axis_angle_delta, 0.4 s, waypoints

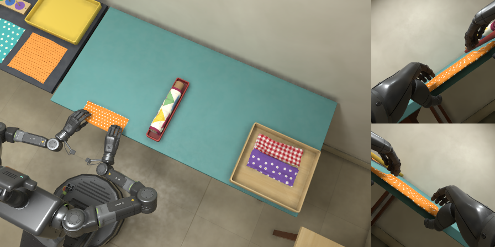R 518 -95 8, 77 20 -61, 58 16 80, 53, tips 15 13 125, 21 81 125, 4 81 125, -13 81 122, -27 84 110. L 520 81 3, 78 -19 -60, -59 14 -80, 53, tips 15 -13 124, 21 -81 125, 4 -81 125, -13 -81 122, -27 -83 110. Base. Camera 302 -620 1626, 25 11 -96, 43 -90 1

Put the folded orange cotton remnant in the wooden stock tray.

right position: 1.1 -0.1 0.0; rotation: 0.36 -0.93 -0.02 1.0; thumb: 0.0 0.0 0.0; index: 0.0 -0.1 0.0; middle: 0.0 -0.1 0.0; ring: 0.0 0.0 0.0; little: 0.0 0.0 0.0
left position: 1.2 0.0 0.0; rotation: -0.62 -0.79 0.00 1.0; gripper: 5.4; thumb: 0.0 -0.1 0.0; index: 0.0 0.1 0.0; middle: 0.0 0.0 0.0; ring: 0.0 0.0 0.0; little: 0.0 0.1 0.0
base: 0.0 0.0 0.0
